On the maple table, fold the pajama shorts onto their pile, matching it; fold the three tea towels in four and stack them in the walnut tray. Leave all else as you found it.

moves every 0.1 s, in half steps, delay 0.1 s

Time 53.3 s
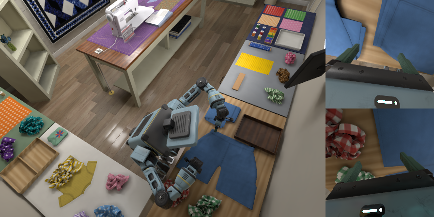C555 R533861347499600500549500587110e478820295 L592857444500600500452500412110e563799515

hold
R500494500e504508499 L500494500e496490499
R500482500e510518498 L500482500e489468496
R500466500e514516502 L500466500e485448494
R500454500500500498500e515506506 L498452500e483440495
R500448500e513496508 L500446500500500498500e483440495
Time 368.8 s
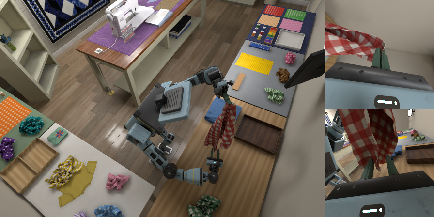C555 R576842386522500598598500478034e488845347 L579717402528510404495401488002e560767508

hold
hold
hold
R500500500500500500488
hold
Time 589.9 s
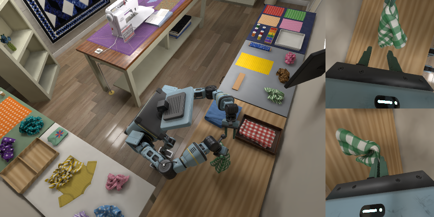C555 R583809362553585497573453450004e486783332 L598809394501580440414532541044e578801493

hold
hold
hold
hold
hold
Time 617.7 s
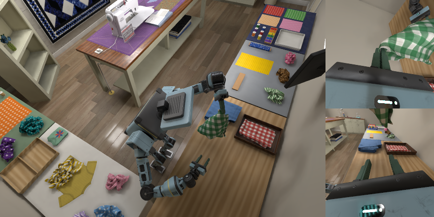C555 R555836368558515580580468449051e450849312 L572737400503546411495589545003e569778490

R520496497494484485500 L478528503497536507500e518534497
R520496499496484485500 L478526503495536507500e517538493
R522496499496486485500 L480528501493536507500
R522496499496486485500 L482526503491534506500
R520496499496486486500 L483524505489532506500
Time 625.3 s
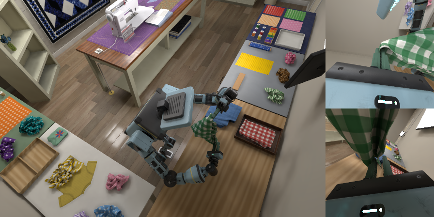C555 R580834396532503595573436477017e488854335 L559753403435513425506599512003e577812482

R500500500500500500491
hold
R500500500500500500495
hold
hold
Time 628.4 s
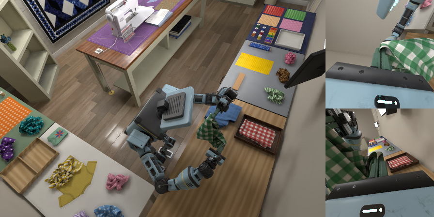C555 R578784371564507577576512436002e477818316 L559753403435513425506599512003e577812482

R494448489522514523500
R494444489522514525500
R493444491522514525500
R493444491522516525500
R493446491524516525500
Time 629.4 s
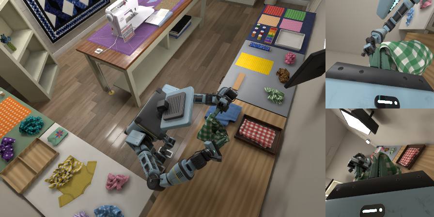C555 R574752365581510558537569438002e467789316 L559753403435513425506599512003e577812482

R493450493527516518500
R491452495527516518500
R491452495525516516500
R491454497525514514500
R493458497524514512500
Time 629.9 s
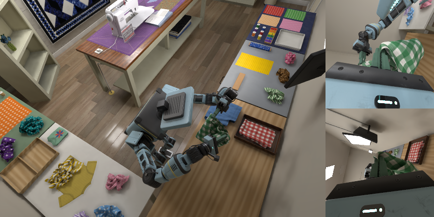C555 R572740364587510549517586451002e464779319 L559753403435513425506599512003e577812482

R493462497522514513500
R494464499520512511500e500478514
R494468501518510509500e506492509
R496472499515510508500e505496507 L500500500500500500505
R496474501515510506500e505492507
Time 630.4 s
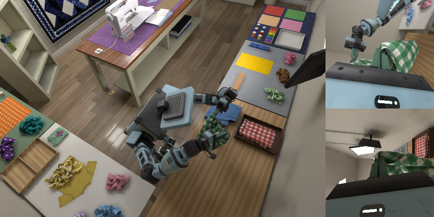C555 R570730363591511541503595468002e463772323 L559753403435513425506599512003e577812482

R494476503515508504500e503490508 L500500500500500500511
R495478505513506504500e504488510
R496480503511506504500e504490510 L500500500500500500513
R497480505511508504500e504490510
R497482505511508504500e504490510 L500500500500500500512
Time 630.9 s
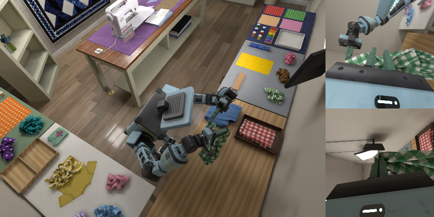C555 R569724364593510535497598480002e464770325 L559753403435513425506599512028e577812482

R497484505511506502500e505492507
R499486504509504503500e507496507 L500500500500500500505
R499490504507504503500e507496507
R499492504e507498505
R499494504504502499500e508502501 L503498504
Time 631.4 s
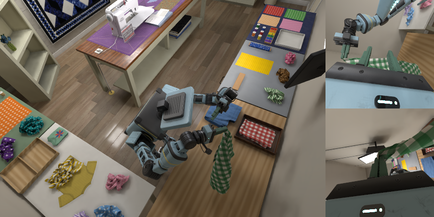C555 R568720365594511531492599489002e465768327 L559753403435513425506599512045e577812482

R499496504e508506499 L507498507500500500503
R499498504502502502500e508504501 L512498512
Re507502503 L515498516
R500496502502500500500 L520496521
R498496502502500500500 L522496525
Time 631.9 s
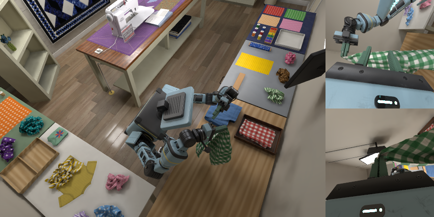C555 R568719366595511530492599491002e467769328 L561752405435513425506599512048e578811483

R498496502 L522494527
R498498502502502502500e506502501 L522494527500500500503e503494520
R500498502e510506500 L522496525e503492520
R501500504e510506500 L522496525
R500500502 L518498523
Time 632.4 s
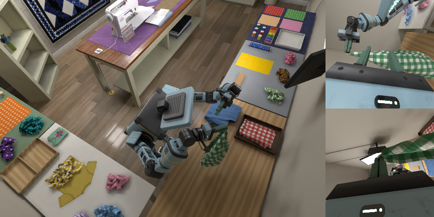C555 R568718367595511529491599493002e469770328 L568751413435513425506599512051e578809488

R500500502 L513498520
R498498502502500500500 L511502517500500502500
R498498502 L508506515502498502500
R498498502 L508512515505496503500
R499498504500502500500 L506516515507496505500
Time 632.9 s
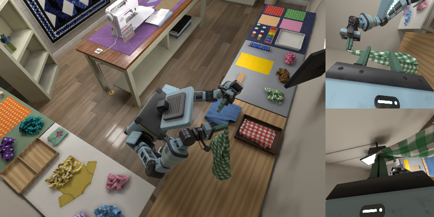C555 R568718367595510529491599494002e469770328 L571752418436513424505599513051e579810491

L506522513509494509500
R501500504 L508526513510492511500
R500500502502500500500 L508530513512490512500
R498500502 L508536515514490512500
R498498502 L506540515514488514500
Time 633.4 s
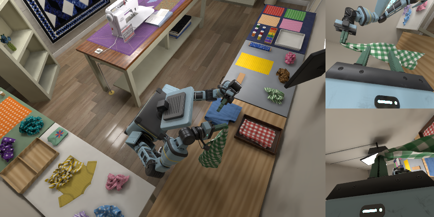C555 R568718368595510529491599494002e469769329 L573758421440514422496598521051e579815496

R499498504 L506544513515488518500e497532547
R499498504500500502500 L506546513515486520500
R501500504 L506550515515484520500
R500500502 L506552515515484520500
R498500502502502500500 L506554513516484522500
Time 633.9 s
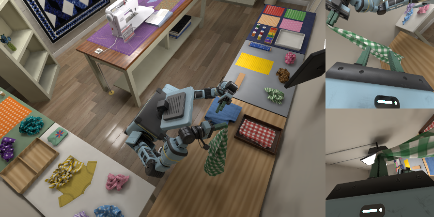C555 R567717369595511529490599495002e469769329 L575770425448516416476592533051e579824508

R498498502 L506556511516482524500
R499498504 L506556513514482526500
R499498504 L506558513515482528500e479528558
L506556511512482526500e477522558
L503534508506488515500
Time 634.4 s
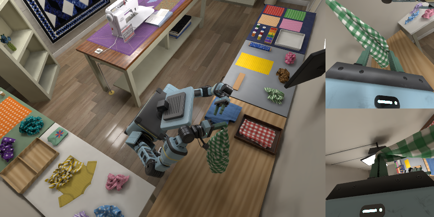C555 R567717370595511528490599495002e468768329 L577786429459517410448576539051e573834526

R500500500
L500500500
R500500500
hold
L500506500503498504500
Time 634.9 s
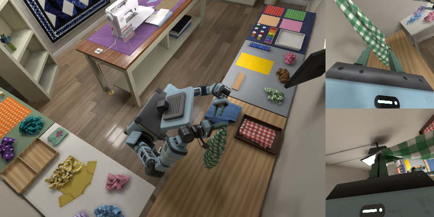C555 R567717370595511528490599496002e468768329 L577789429462517409443573538051e572834527

L503526504506492513500
R498500502502500500500 L504548510508484523500
R499498504 L504558514509480529500
R499498504 L504560514507480531500
L506558511507482529500
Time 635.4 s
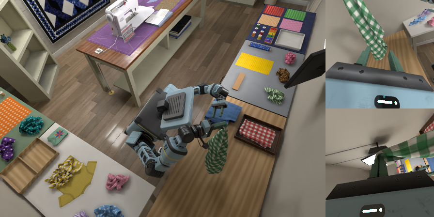C555 R567717371595510528491599496002e468768329 L578798431469517407429561535051e568838535

R500500502e508506501 L506556509505482530500e465506550
Re512508502 L504554510505484530500e465502550
R501500504 L504554510503484530500
L504550510502484528500
R498498502 L501548508500486526500
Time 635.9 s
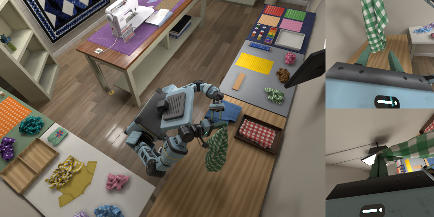C555 R567717372595510528490599496002e470769330 L579815434481514403409535522051e557840550

R498500502 L503546508500486524500
R498500502502502502500 L503544508500488522500
L503538508500490522500
R500500502500500500500 L503534506499490520500
R500500502 L503530504499492516500
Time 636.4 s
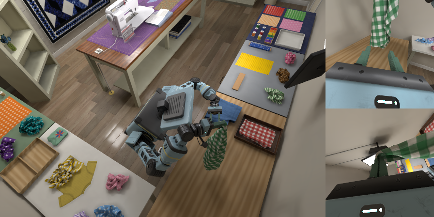C555 R566717372596511527490599497002e470769330 L580825436489510401402515512051e552841556

L501528504496492515500e486496512
Re506504499 L501522504498494512500e488496512
L501518504500496510500
L502512502499498508500
L500508500499498504500
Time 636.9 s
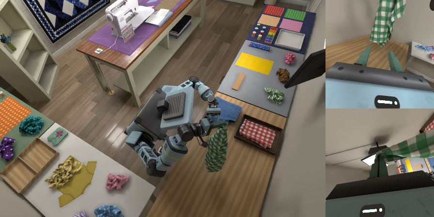C555 R566717372596511528490599497002e470769330 L581832437494508400400502506051e548841559

L500502500
hold
hold
hold
hold
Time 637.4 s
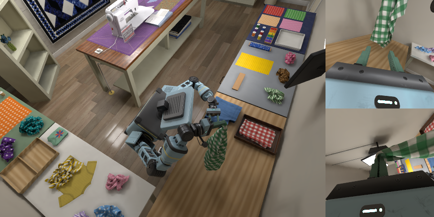C555 R567717372596510528490599497002e470769330 L581833437495507400400500505051e548841559

hold
hold
hold
hold
hold
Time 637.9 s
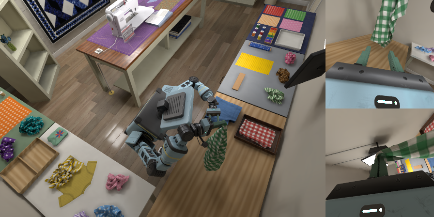C555 R567717372596510528490599497002e470769330 L581833437495507400400500505051e548841559

hold
hold
hold
hold
hold
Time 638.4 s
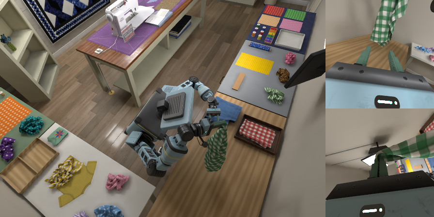C555 R567717372596510528490599497002e470769330 L581833437495507400400500505051e548841559

hold
hold
hold
hold
hold
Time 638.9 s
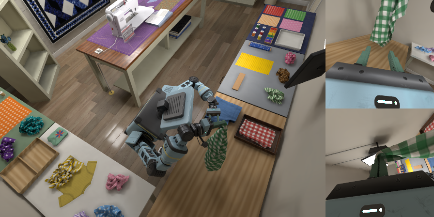C555 R567717372596510528490599497002e470769330 L581833437495507400400500505051e548841559

hold
hold
hold
hold
hold
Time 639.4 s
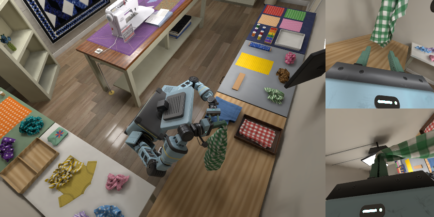C555 R567717372596510528490599497002e470769330 L581833437495507400400500505051e548841559

hold
hold
hold
hold
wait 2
R500500502498500500500
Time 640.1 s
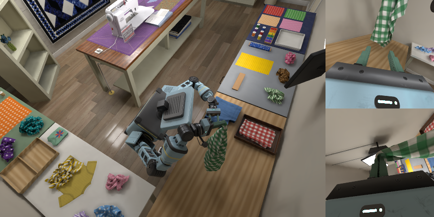C555 R567717372596510528490599497002e470769330 L581833437495507400400500505051e548841559

R500500502496500499500 L500498500
R500500500493500497500
R500500498491500497500 L498496500
R500500500489498498500 L498494498
R500498500489498496500 L500494500
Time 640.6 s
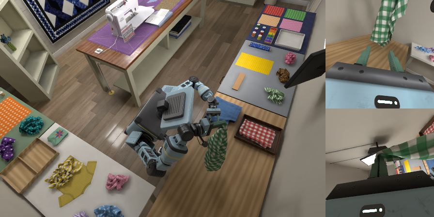C555 R567717372596510527491599492002e470769330 L581832437495507400400500505051e548841559

R500500500487500496500 L500494500
R500500500485500496500 L498494500
R500500500481498495500 L498492498
R500500500481498493500 L498492498
R500500500479498493500 L500492498
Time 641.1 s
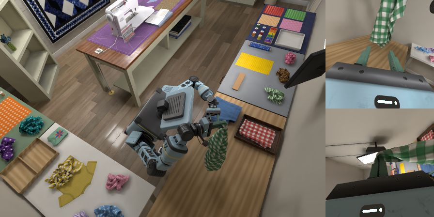C555 R567717372596511527495598479002e471769330 L580831437495507400400500505051e548840559

R500500500477498494500 L500490500
R500498500477498494500 L498488500498500500500
R500500500474498492500 L498488500
R498500500472498492500 L498490498
R500500500472498492500 L498488498
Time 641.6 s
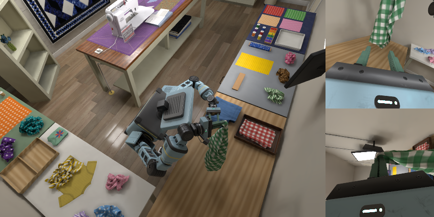C555 R567717372596510527503590456002e471769330 L580827436495506400400500505051e549839559

R500498500472498492500 L498488500
R500500500470496491500 L500488500
R500500500468496491500 L500488498
R500500498468498491500 L498488498
R500500500468498491500 L498486500
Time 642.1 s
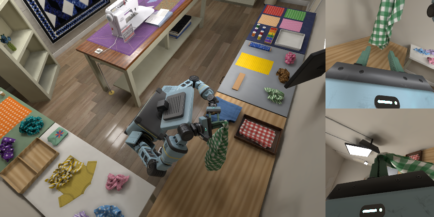C555 R567717372596510527510576435002e471769330 L580825436495506400400500505051e549838559

R500500500466498491500 L498486500498500500500
R500500500466496491500 L498486498
R500500500464496490500 L498486498
R500500500464498490500 L498486498
R500498500464498490500 L498486498
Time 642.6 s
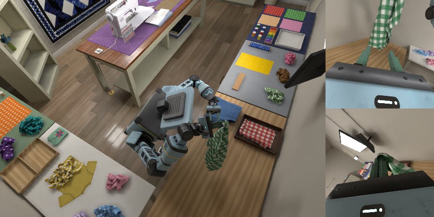C555 R567717372596511526517550415002e471769330 L579821436495505400400500505051e550836559

R500498502464496490500 L498486498
R500500500464496490500 L498486498
R500500500464496490500 L498486498
R500500500464498490500 L498486498
R500500500462498490500 L498486500498500500500
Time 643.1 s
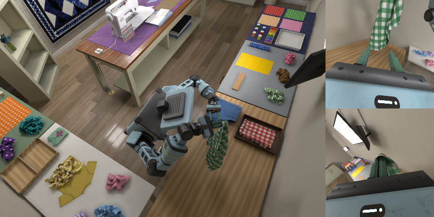C555 R567717372596510526524517404002e471769330 L578817435495505400400500505051e551835558

R498500500462496490500 L498488500
R500500500462496490500 L498486498
R500500498462496490500 L498486498e504488499
R500500500464498492500 L498488498
R500498500464498492500 L498488500
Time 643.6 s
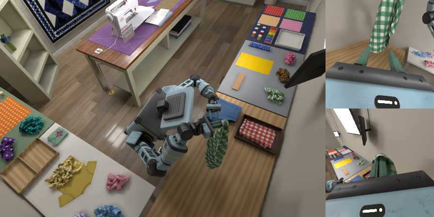C555 R567717372596510525527477406002e471769330 L578813435495505400400500505051e552833558

R500500502462496490500 L498488500
R500500500464496490500 L500488500
R500500498464498490500 L500488498
R500500500464498492500 L498488498498500500500
R500500500466496491500 L498490500
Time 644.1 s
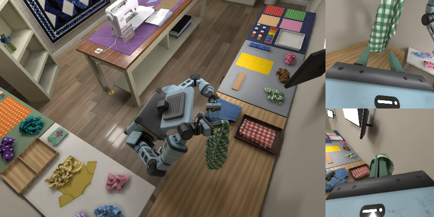C555 R567717372597510524526448419002e471769330 L577810435495505400400500505051e552832558

R500500500466496491500 L498492500
R500500500466498491500 L500492498
R500500500468498491500 L500492498
R500500500468498493500 L500490500
R500500500468498493500e494494501 L498492500
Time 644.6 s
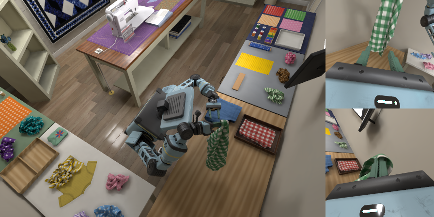C555 R567717372597510523523423440002e471769330 L577808435495504400400500505051e553832557

R500500502470496493500 L498494500
R498500500472496492500 L498494500
R500500498473498494500 L500494498
R500500500473498494500
R500500502475498494500 L500498500
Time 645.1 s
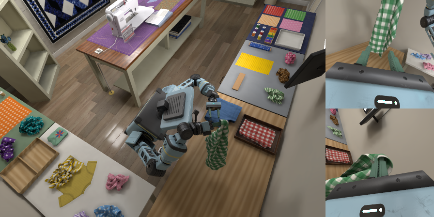C555 R566717372597511523519409464002e470768330 L577806435495504400400500505051e553831557

R500500500477498494500
R500500500479498493500 L500498500
R500500500481498495500
R500500500481498497500
R500498500483498497500
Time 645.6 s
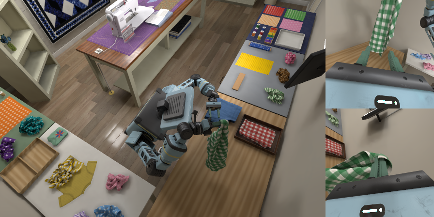C555 R566717372597510523514402484002e470768330 L577805435495504400400500505051e554831557

R500498500485498496500
R500500500487500496500
R500500500487500496500
R500500500489500498500
R500500500494498499500
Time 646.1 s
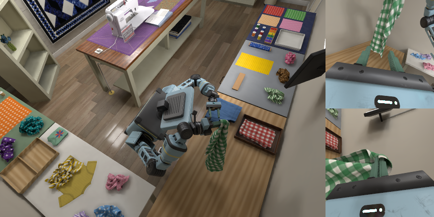C555 R567717372597510522511401498002e470768330 L577805435495504400400500505051e554831557

R500500500496500499500
R500500500498500498500
hold
R500500500
hold
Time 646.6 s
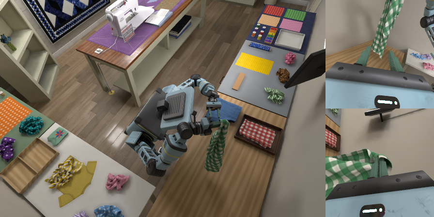C555 R567717372597510522510401502002e470768330 L577805435495504400400500505051e554831557

hold
hold
hold
hold
hold
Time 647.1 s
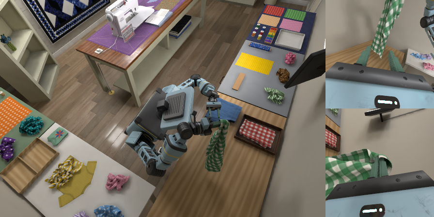C555 R567717372597510523510401502002e470768330 L577805435495504400400500505051e554831557

hold
hold
hold
hold
hold
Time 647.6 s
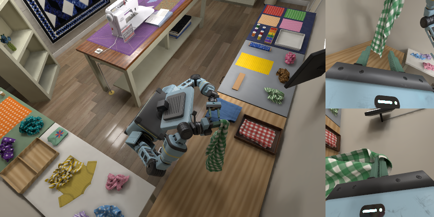C555 R567717372597510523510401502002e470768330 L577805435495504400400500505051e554831557

hold
hold
hold
hold
hold
hold
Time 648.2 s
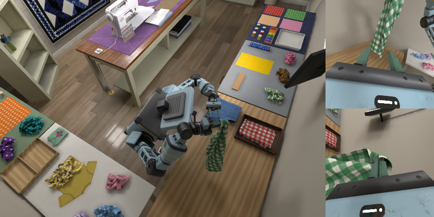C555 R567717372597510523510401502002e470768330 L577805435495504400400500505051e554831557

hold
hold
hold
hold
hold
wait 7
